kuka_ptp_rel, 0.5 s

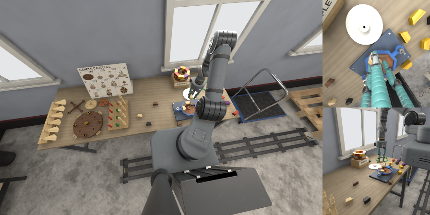R joints 37 -18 52 120 -1 9 -22, 487 -198 130, 1 0 -100, -2 -100 0, 38. Torso joints 903. Base. Camera 3 159 937, 46 -7 -89, -16 -99 0

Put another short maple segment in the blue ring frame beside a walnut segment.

PTP_REL {A1 5.98, A2 0.17, A3 3.48, A4 8.68, A5 2.14, A6 -13.50, A7 -3.05}
GRIP(0.0)
